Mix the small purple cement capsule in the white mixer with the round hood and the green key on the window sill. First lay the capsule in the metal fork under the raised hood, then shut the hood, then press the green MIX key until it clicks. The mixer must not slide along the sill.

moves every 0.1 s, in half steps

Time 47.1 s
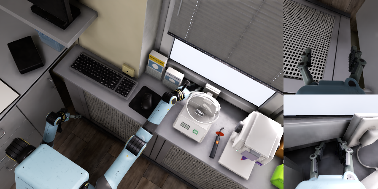C564 R611863441579532552559483421034e520862347 L417937421530582548406515532104e374951351

R498500499498500503500
R497502498498500506493
R492502495501502510500
R490502494503502514487
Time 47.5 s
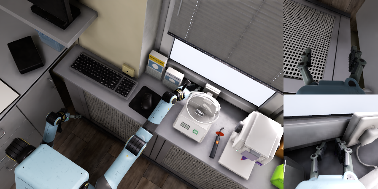C564 R610863440578536551559486420026e520860347 L417937421530582548406515532104e374951351

R487502491501504517500
R483504489501506517492
R481504488501504517500
R482504491499502516493
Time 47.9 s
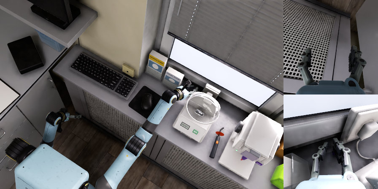C564 R606863438575544550558493419012e520862347 L417937421530582548406515532104e374951351

R485504493496500514500
R486504496495500511500
R489504495496500510500
R492504495
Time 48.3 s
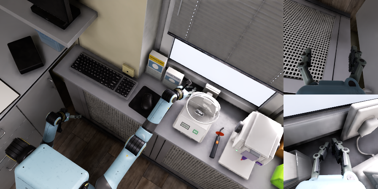C564 R604863437571550549558495419006e520860347 L417937421530582548406515532104e374951351

R495504497498500503500
hold
hold
hold
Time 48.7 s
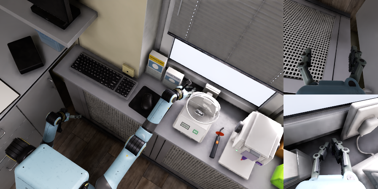C564 R604863437571551548558495419006e520860347 L417937421530582548406515532104e374951351

R490504494496502507500
R478506486492502512500
R471506482493504515500
R471504479493504515500
